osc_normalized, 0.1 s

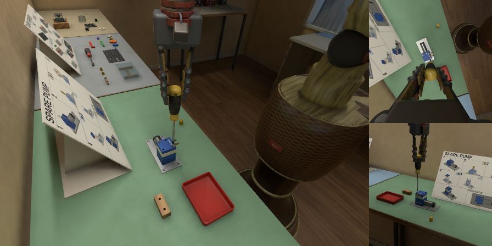R 620 -116 269, 0 1 -100, -92 40 0, 31. Camera 835 240 533, -44 -62 -66, -85 53 6

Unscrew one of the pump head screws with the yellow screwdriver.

[0.000, 0.002, -0.010, -0.004, -0.005, -0.110, 1.00]
